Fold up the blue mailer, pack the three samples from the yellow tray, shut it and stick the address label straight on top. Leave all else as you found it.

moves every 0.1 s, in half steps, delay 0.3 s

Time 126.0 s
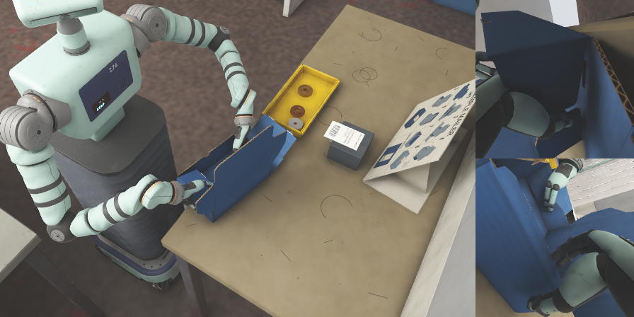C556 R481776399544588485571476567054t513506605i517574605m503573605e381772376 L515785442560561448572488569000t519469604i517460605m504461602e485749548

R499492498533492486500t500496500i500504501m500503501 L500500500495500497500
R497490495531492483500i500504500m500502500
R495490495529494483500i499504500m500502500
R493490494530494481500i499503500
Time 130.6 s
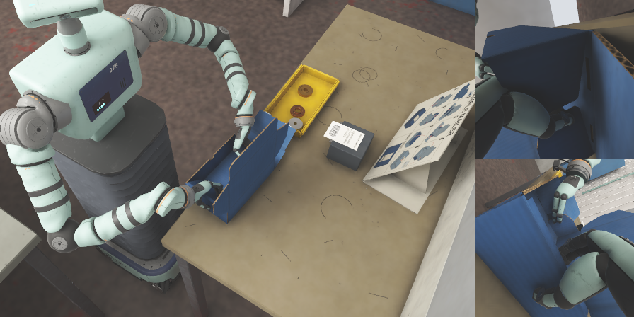C556 R485781402541591493561478577036t512517604i517566605m504566605e387764366 L516785442561559448571488569000t520467604i517458605m504462601e484749548

Rt501506499i500494500m500497500
Rt501508498i500493499m500496499
Rt501508499
Rt501510498i500493499m500497500
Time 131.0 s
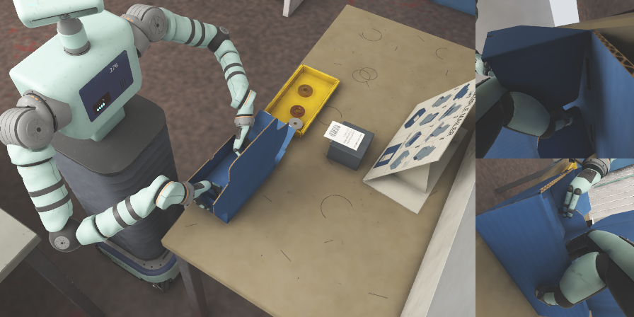C556 R484782401540590482562488578029t512521604i517562605m504562605e388764367 L516785442561559448571488569000t520467604i517458605m504462601e484749548

Rt501511498i500493499m500497500
R499498502t501507499i500495499m500498500
Rt502505499i500497499
Rt502502500i500499500m500501500
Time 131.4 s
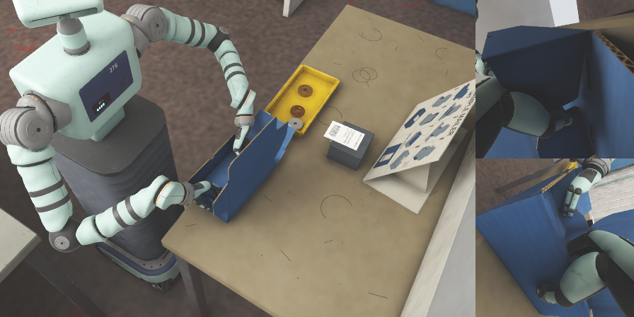C556 R484782401540590482562488578024t512523604i517560605m504559604e388764367 L516785442561559447571488569000t520467604i517458605m504462601e484749548

R499500502498500499500t501501500i501500500
R499506502490498499500t500501500i500499500m500500501 L498498499498500499500
R497512503482498497500t501499501i500501501m500501501 L498496499498500501500
R497514503478498496500t501504499i500498500m500499500 L498496499498500501500
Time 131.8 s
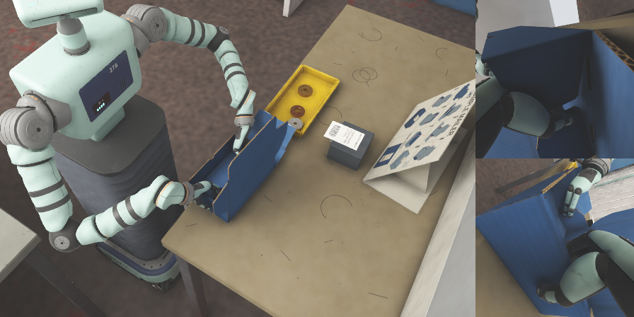C556 R484782401540590482562488578023t512523604i517559605m504558604e388764367 L516785442561559447571488569000t520467604i517458605m504462601e484749548

R498512501480498499500t502513497i500492499m500497499 Lt498466481i498525485
R495508497488498499500t503525491i500483495m500492497 L496496499500500500500
R493502494t505535483i499477491m500489496
R493500494t506536481i499475490m500489496
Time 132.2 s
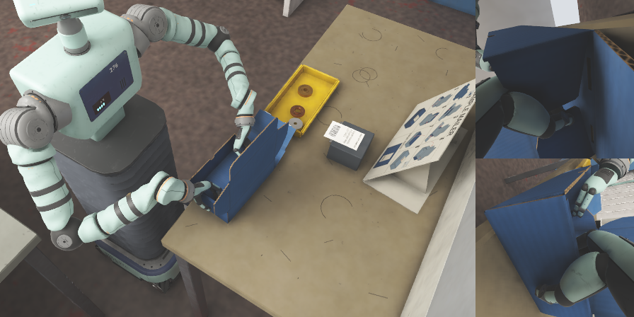C556 R484785402542587473561496579026t512521605i517561606m504559605e388765368 L516785442560560448571488569000t520467604i517458605m504462601e484749548

R493500494t506535481i500474489m501488496
Ri502476490m501489496
R498498499t505527484m500492497
hold
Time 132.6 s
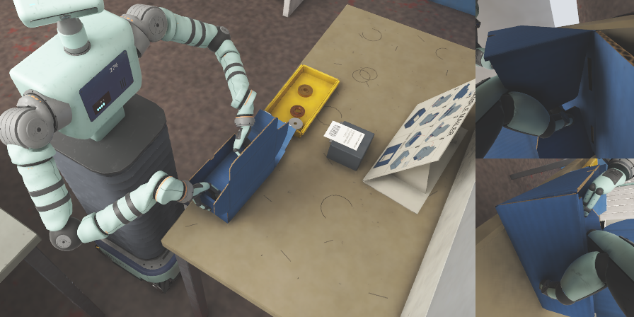C556 R483786400542585468560500580008t512532602i514552603m503553603e388765368 L516785442560561449571488569000t520467604i517458605m504463601e485749548

Ri503480491m500491497
hold
Lt497466479
R498498499
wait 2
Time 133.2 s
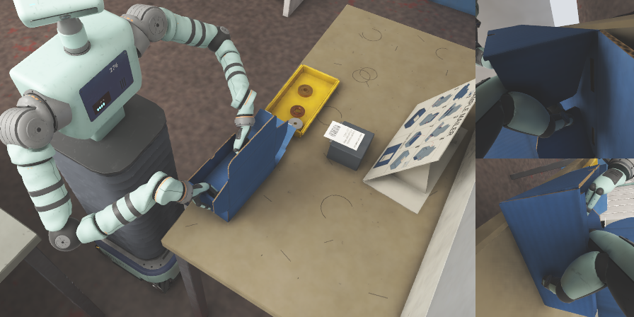C556 R483786400542585469560500580003t512534602i516550603m503550603e387765367 L516785442560561449571488569000t520467604i517458605m504463601e485749548

hold
Rt504528483m501491495
hold
hold
Lt497467481i498525484
hold
hold
hold
hold
Rt503527484m500490495
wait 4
R498506501t502522489i501485494m501492496
R499514502t500515494i501490497m500494497 Lt496466480
R499518504t500508498i501495499m500497498
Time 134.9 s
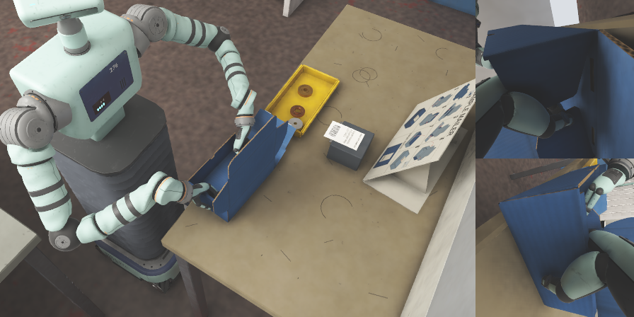C556 R483786400542585469560500580003t512534602i516550603m503550603e387765367 L516785442560561449571488569000t520467604i517458605m504463601e485749548

R499522504t503507498i499497499m500501501
R499520502t504506498i499499499m500502501
Rt504505499i500501500m500503502e494510513
R498514499496500499500t504504499
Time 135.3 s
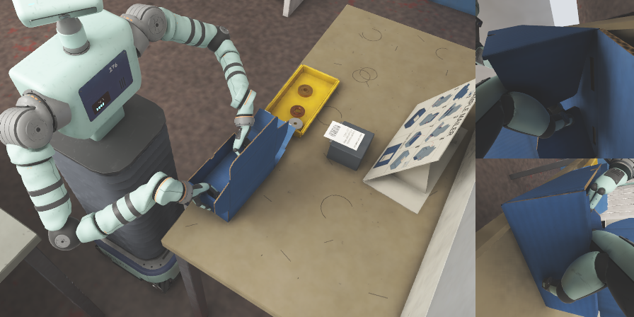C556 R483787401542585469560499580005t510532603i518549604m503550602e387766368 L516785442560561449571488569000t520467604i517458605m504463601e484749548

Rt503503500i500502501m500502501
R498514499497500497500t503504499i500500501m500499500
R499512498t502504499m500499500 Lt495467481
Ri500499500
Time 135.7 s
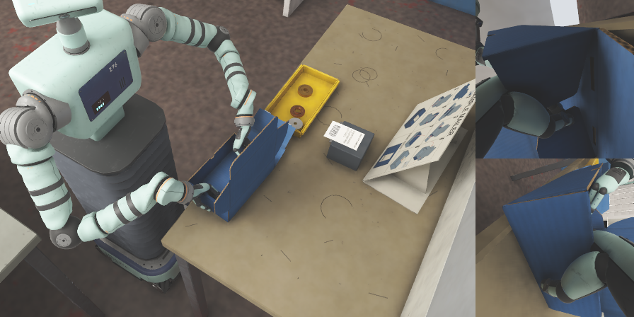C556 R483788401541586469561500580008t511530603i518550604m503552604e387766369 L516785442560561449571488569000t520467604i517458605m504463601e484749548

Rt502508498i500497499m500499500 Lt498474488i498520489m501513490
Rt504520492i500490496m500495498 L500496500t498491497i500507497m500505497
R499510498t506532483i499481491m501490496 Lt500501500i500499500m500499500
R501508498t507535478i499479489m501490495 L500498500
Rt507535478i498479489m500490495 L502498501498502499500
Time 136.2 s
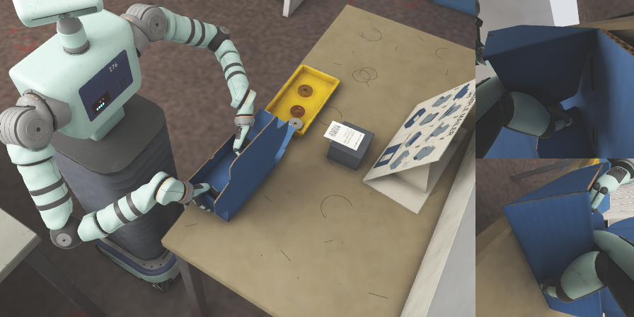C556 R483788401540586469561500579008t511530604i518550605m503552604e387766369 L516785442560561449571488569000t519467604i517458605m504463601e484749548

L501498502i500500499m500500499
R499506498 Lt499502499i500498499m500498499
L502498501t496509500i500489499m500488501
R501504498 Lt494505500i500493500m499491502
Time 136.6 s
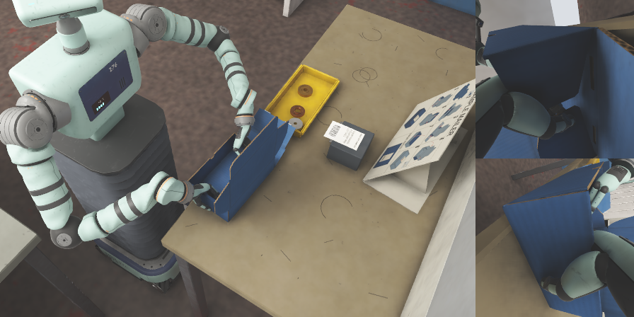C556 R483788401540586469561500579003t512532603i518548604m504549603e388766369 L516785443560560448571489569000t521469604i517456606m504460602e484748548

L500498500t492510500i500491500m499488503
R499502498 L499498502t493507500i500496501
Lt494513499i500492500m500490501
L497494503t496508500i500497501m500496501
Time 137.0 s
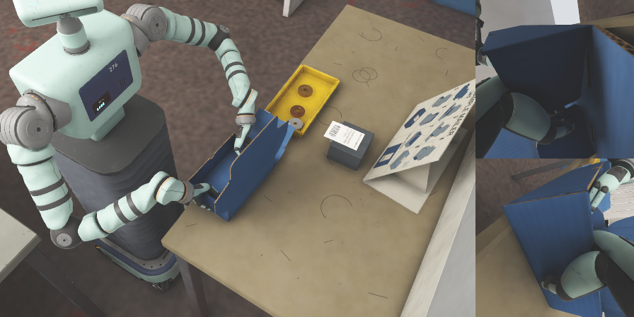C556 R483788401540586469561501579003t512532603i518548604m502549603e388766369 L516785443560560447572489569012t517475604i518449605m504452603e485748549

L484476512t498510499i500494500m500493500
L473456522t500504500m500496500
L468448527t503499501i500496500m500496500
L466446528t503496501m500498500
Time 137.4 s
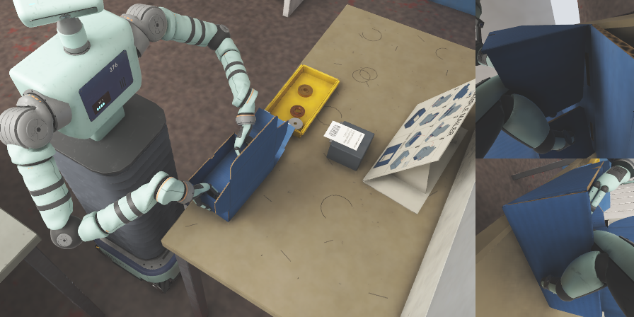C556 R483788401540586469561500579003t512533603i518548604m502549603e388766369 L516785444560560447572489569031t510486604i518442605m503442605e484748549

L466446528t503496501
L469452525m500499500
L480470513
R499502498 Lt500499500
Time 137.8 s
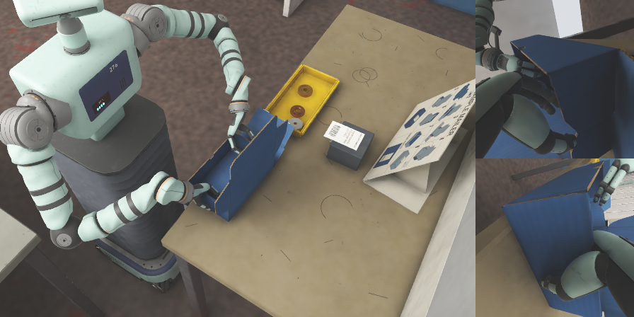C556 R483788401541586469561500579003t512533603i518548604m502549603e387766369 L510774449560560448571489569037t511487604i518437606m503438605e483741557

Rt505534478m502489495
hold
L498496499
hold
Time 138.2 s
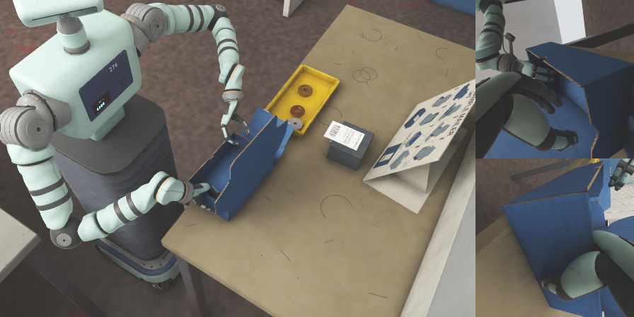C556 R483788401541586469561500579003t512533603i518548604m502549603e387766369 L506768453560560447572489569035t513485605i518437606m503437605e483736561

R495502486 L506490502500498508500t500502500i500497500m500497500
R492502469499498498500 L517478505498494522500e511482499
R490502454499496498500 L523470506498490532500t500505500i500495500m500495500
R489502449499494496500 L527470507498490537500
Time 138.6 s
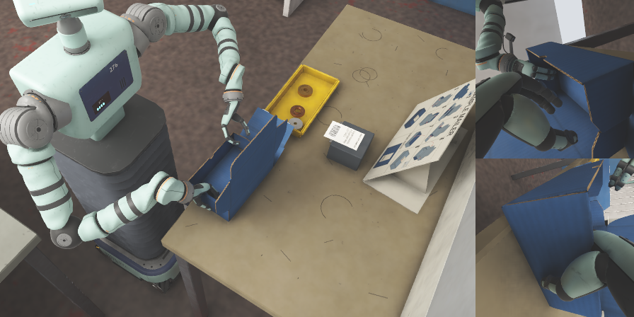C556 R483788401541586469561500579003t512533603i518548604m505549604e387766369 L506768453560560447572489569035t513485605i518437606m503437605e483736561

R487500447 L527470507498490537500t500504500i500496500m500496500
R487500447497496497500 L527468507499490535500t500504500i500496500m500497500
R489502449497494497500 L527470507499490535500t500504500i500496500m500496500
R489502449 L527470507498490537500t500505500i500496500m500496500
